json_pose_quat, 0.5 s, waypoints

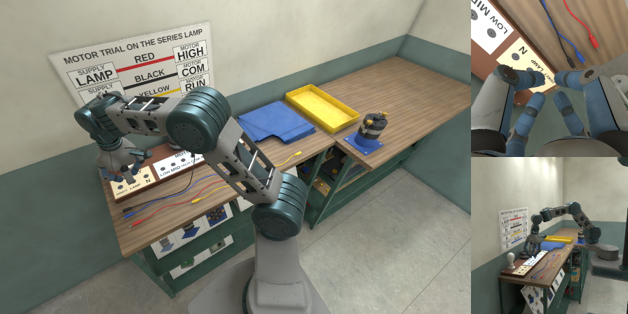R 575 254 158, 13 7 -99, -22 97 4, 25, tips 0 -22 157, 22 0 158, 0 22 158, -22 0 157. Base. Camera 11 130 749, 60 -29 -74, -44 -90 0
{"arm": {"position": [0.575, 0.254, 0.158], "rotation": [0.070, -0.109, 0.991, 0.029], "gripper": 0.025, "thumb": [0.000, -0.022, 0.157], "index": [0.022, 0.000, 0.158], "middle": [0.000, 0.022, 0.158], "ring": [-0.022, 0.000, 0.157]}, "base": [0.000, 0.000, 0.000]}

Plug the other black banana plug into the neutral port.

{"arm": {"position": [0.554, 0.309, 0.094], "rotation": [0.053, -0.403, 0.912, 0.044], "thumb": [0.000, -0.023, 0.157], "index": [0.023, 0.000, 0.158]}}
